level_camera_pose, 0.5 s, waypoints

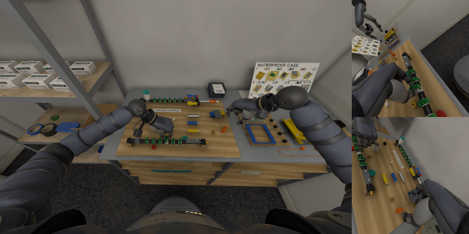R 274 429 350, 0 100 1, -58 -1 82, 25, tips 15 19 124, 15 75 125, 6 43 74, -10 40 66, -22 39 59. L -49 531 310, 1 100 -1, -100 1 2, 0, tips 15 -35 125, 16 -57 126, 7 -45 63, -10 -42 56, -22 -41 51. Base. Head 0 50. Camera 630, 0 77 64, 100 0 0
R569607338500600501442499582025t500500500i500500500m500500500r500500500l500500500 L488633327501600499400501502000t500500500i500500500m500500500r500500500l500500500 B500500500 E500500

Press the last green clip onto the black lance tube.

Rl501500500 L488634328501600499400501499000t502488496i502512496r499500500 E501500
